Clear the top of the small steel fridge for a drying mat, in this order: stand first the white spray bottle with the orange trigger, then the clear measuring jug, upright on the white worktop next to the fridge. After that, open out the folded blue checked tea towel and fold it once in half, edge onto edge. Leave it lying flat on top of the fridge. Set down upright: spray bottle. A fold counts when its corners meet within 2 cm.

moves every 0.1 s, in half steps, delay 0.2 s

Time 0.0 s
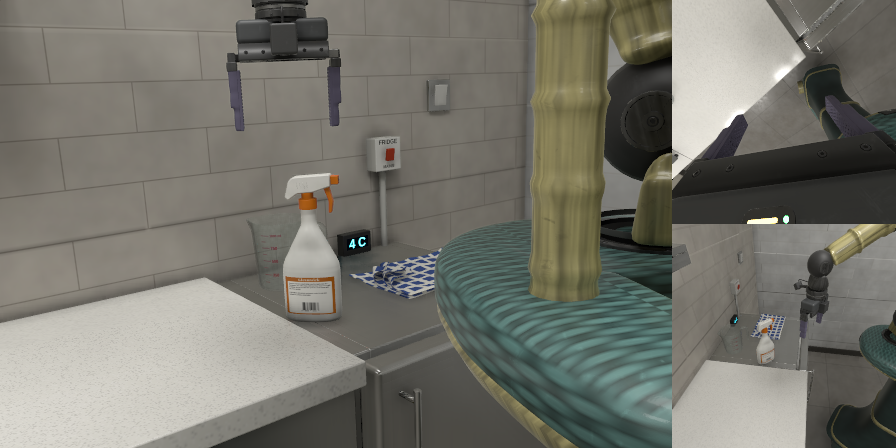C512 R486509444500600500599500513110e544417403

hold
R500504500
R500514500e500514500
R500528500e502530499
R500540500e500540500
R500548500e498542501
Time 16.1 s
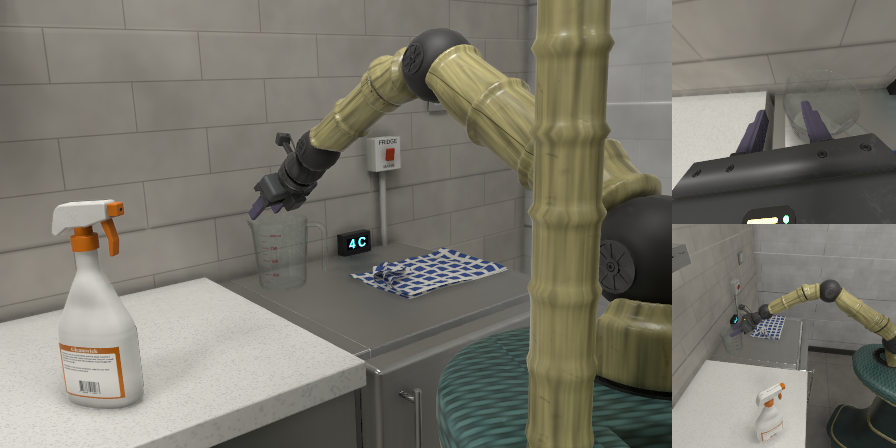C512 R460559554446558562572493569047e535496461

hold
hold
hold
hold
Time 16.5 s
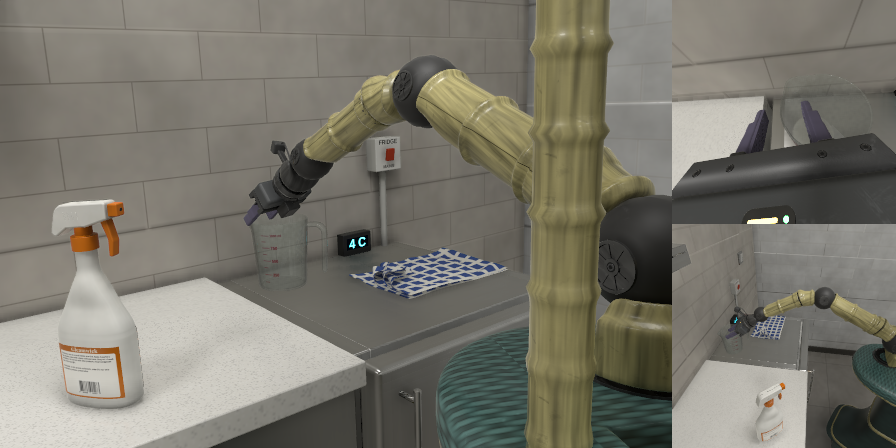C512 R458561557446557562572493569047e533500462

R500500500
R497504503500500500497
R491510510
R484520515500500500496
R481528516
R484530515502502499496
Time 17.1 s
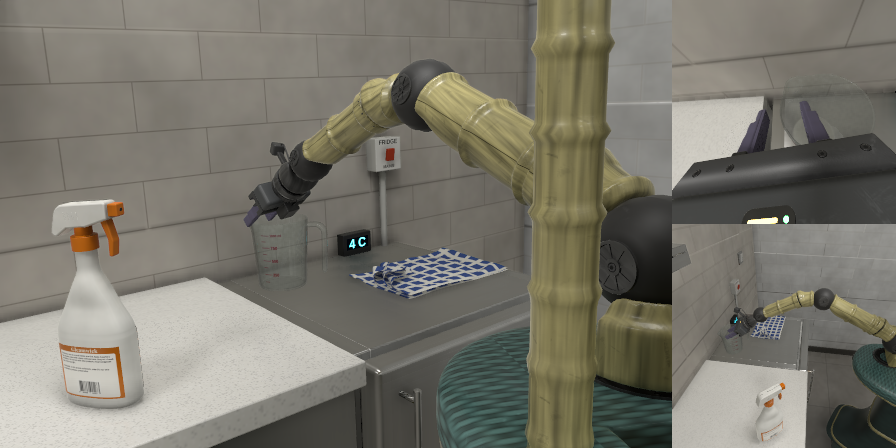C512 R457562558446557562572493569044e532502462

R491528510
R495518504500500500500
hold
hold
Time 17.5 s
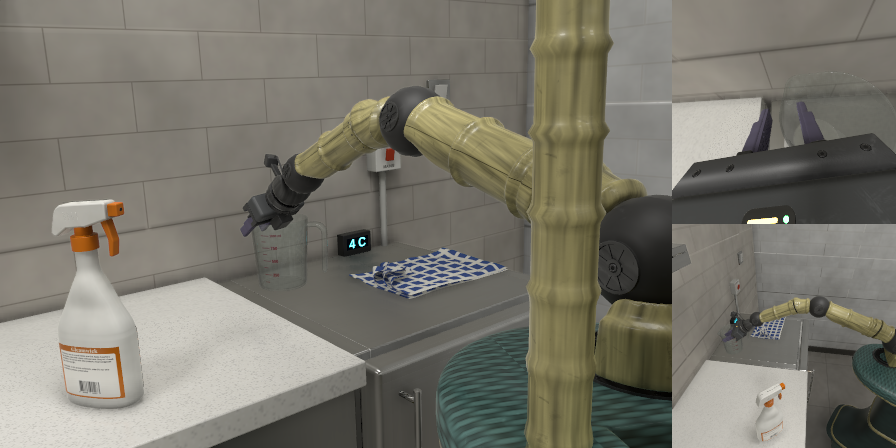C512 R454569561447557562573493568036e528511464

hold
R499500498500500500464
hold
hold
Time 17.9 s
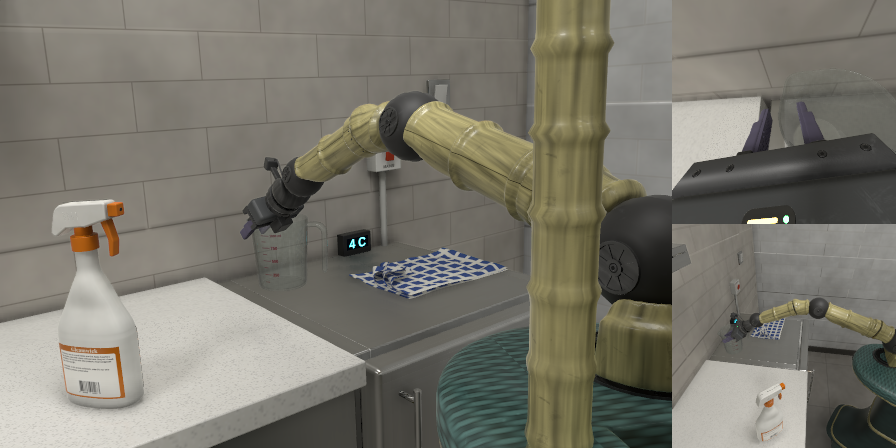C512 R454570561447558562572493569026e528511464

hold
hold
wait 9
R502488499
R503474497
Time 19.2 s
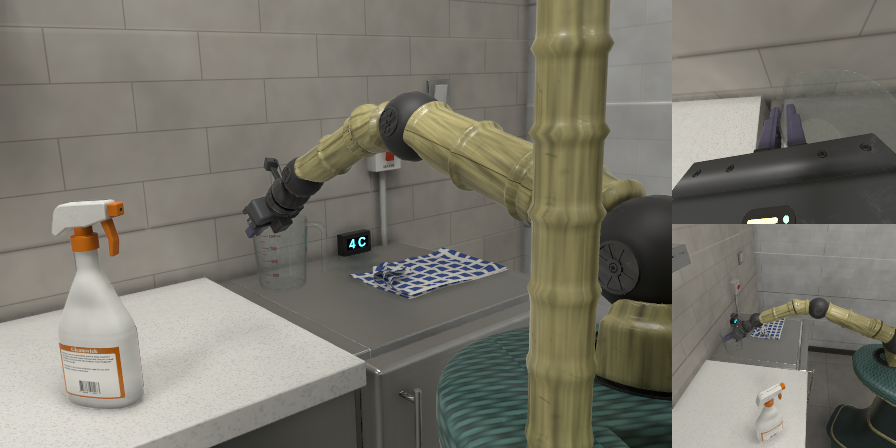C512 R454570561447558562572493569009e528511464

R507456495
R510448492
R508454493
R504468494
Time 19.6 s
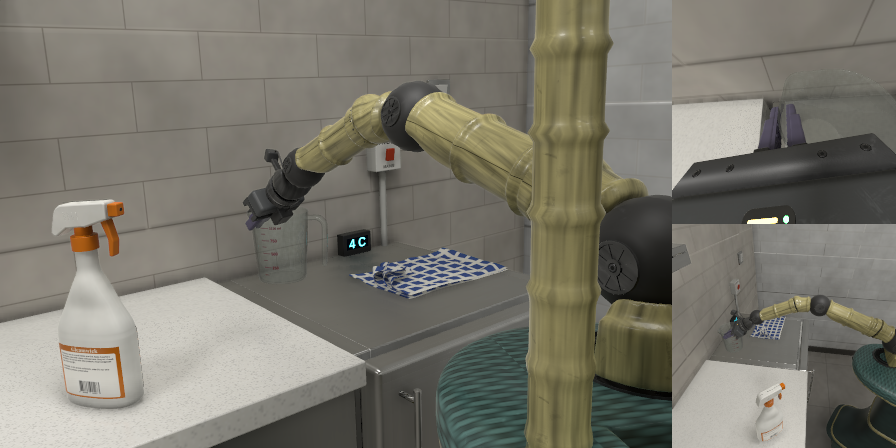C512 R455562560447558562573493569009e530506463

R503484497
hold
R502496499502500499500
hold
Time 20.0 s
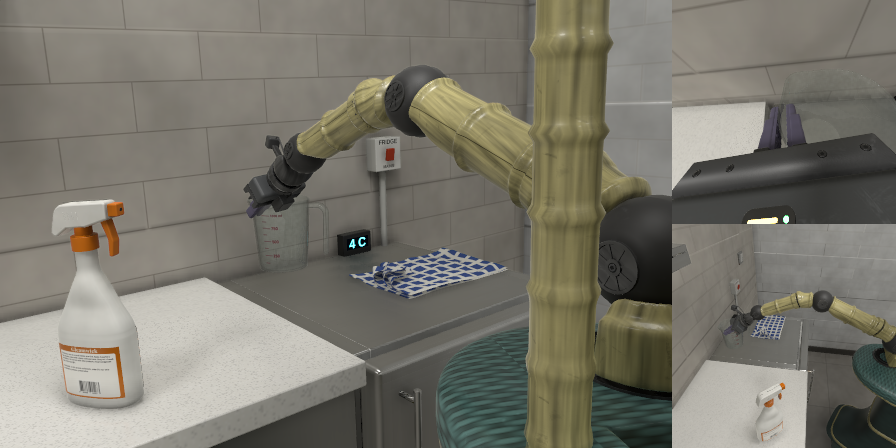C512 R456558560447558562572493569009e531503462

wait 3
R490498487502498499500
R479498470502494499500
R463496446500492500500
R451496427499488498500
